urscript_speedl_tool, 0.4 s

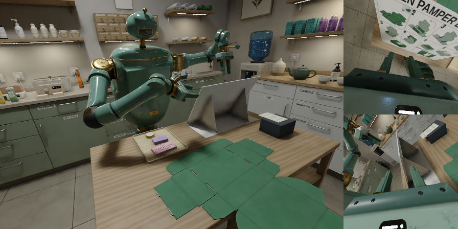R 92 198 757, 76 31 58, 39 49 -78, 49. L 334 159 1028, 13 97 -18, -82 1 -57, 40. Camera 444, -2 38 92, 100 5 0

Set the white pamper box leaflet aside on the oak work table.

speedl(in_tool([0.009, 0.005, 0.181, 0.00, 0.00, -0.02]), a=5) # right
rq_move(214) # right
speedl(in_tool([0.000, 0.000, 0.000, 0.00, 0.00, 0.00]), a=5) # left
rq_move(163) # left
